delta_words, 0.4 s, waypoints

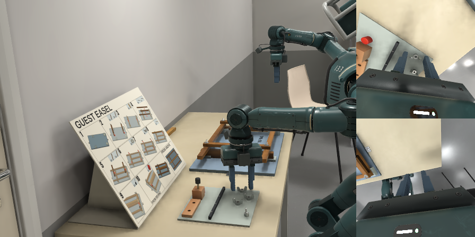R 428 348 1903, 0 100 1, 31 -1 95, 30. L 156 517 1146, 0 100 -1, 100 0 6, 41. Base. Camera 1323, -2 26 97, 100 6 0

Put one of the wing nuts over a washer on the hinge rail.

L right 0 close 41 B500500500
